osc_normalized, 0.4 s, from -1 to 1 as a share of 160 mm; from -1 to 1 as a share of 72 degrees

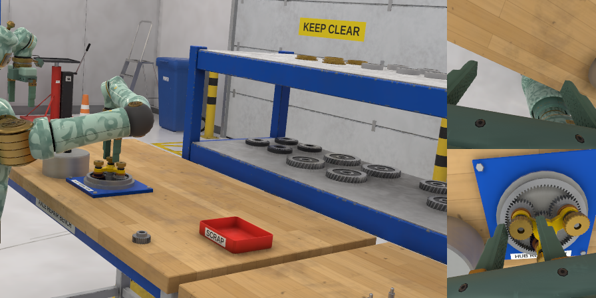R 536 -121 87, -1 0 -100, -9 -100 0, 38. L 510 338 198, 0 1 -100, 0 -100 -1, 110. Base. Camera -782 -1636 537, 76 62 -19, 64 -76 9

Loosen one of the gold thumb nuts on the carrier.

[-0.002, -0.001, -0.003, -0.004, 0.003, -0.707, 0.31, 0.000, 0.000, 0.000, 0.000, 0.000, 0.000, -1.00, 0.000, 0.000, 0.000]
